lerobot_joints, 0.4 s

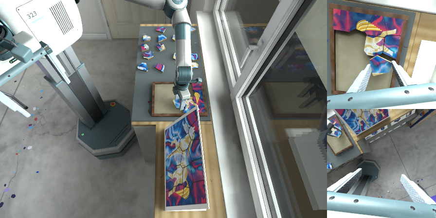R joints 130 50 -99 118 -57 98 -112, 459 -252 560, 0 0 -100, 0 -100 0, 128. L joints 76 33 -107 82 -98 65 105, 644 224 61, -1 -1 -100, 79 -61 0, 67. Torso joints 935. Base. Camera 905 -302 1004, -29 40 -87, 81 58 0
{"right_j1.pos": 130.4, "right_j2.pos": 50.2, "right_j3.pos": -99.1, "right_j4.pos": 117.8, "right_j5.pos": -57.1, "right_j6.pos": 97.7, "right_j7.pos": -112.2, "right_grip.pos": 100, "left_j1.pos": 76.4, "left_j2.pos": 33.2, "left_j3.pos": -106.9, "left_j4.pos": 82.4, "left_j5.pos": -98.5, "left_j6.pos": 64.6, "left_j7.pos": 105.2, "left_grip.pos": 52, "t1.pos": 934.7, "forward.pos": 0.0, "left.pos": 0.0, "turn_left.pos": 0.0}

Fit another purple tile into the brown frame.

{"right_j1.pos": 130.4, "right_j2.pos": 50.2, "right_j3.pos": -99.1, "right_j4.pos": 117.8, "right_j5.pos": -57.1, "right_j6.pos": 97.7, "right_j7.pos": -112.2, "right_grip.pos": 100, "left_j1.pos": 75.6, "left_j2.pos": 30.3, "left_j3.pos": -106.5, "left_j4.pos": 78.0, "left_j5.pos": -98.4, "left_j6.pos": 64.2, "left_j7.pos": 105.5, "left_grip.pos": 44, "t1.pos": 934.7, "forward.pos": 0.0, "left.pos": 0.0, "turn_left.pos": 0.0}
